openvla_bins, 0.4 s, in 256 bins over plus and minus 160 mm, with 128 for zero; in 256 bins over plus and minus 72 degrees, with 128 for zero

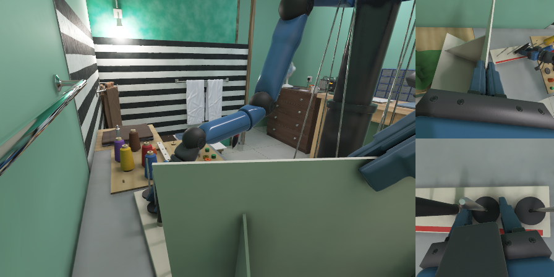R -156 193 624, -51 86 -6, -59 -30 75, 52. L 151 26 190, -73 60 33, -4 -52 85, 7. Base. Camera 443, 2 -93 -36

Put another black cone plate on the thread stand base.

128 130 129 128 128 128 175 128 128 128 128 128 128 0 128 128 128
